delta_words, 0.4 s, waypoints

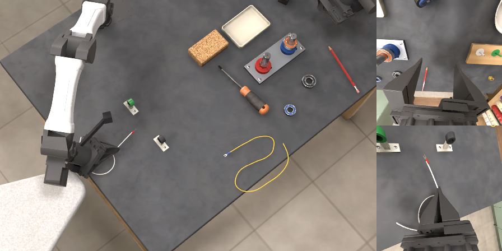R -82 1652 544, 64 76 5, 56 -41 -72, 0. L 536 1588 998, -1 100 0, 86 0 51, 75. Camera 1693, 7 93 35, 100 -7 0

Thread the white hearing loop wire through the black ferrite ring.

R right 36 near 34 tipaway 0 open 1
